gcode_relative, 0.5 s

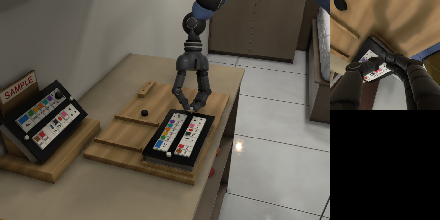R 684 -90 101, -3 39 -92, -88 -46 -16, 4, tips 0 -14 177, 15 10 177, -15 14 178. Base. Camera 587 876 697, 16 -83 -54, -98 -18 -1

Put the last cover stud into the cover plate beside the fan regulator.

G91 G1 X0.4 Y-0.2 Z-9.9 A-0.2 B0.0 C-0.2 S0.0
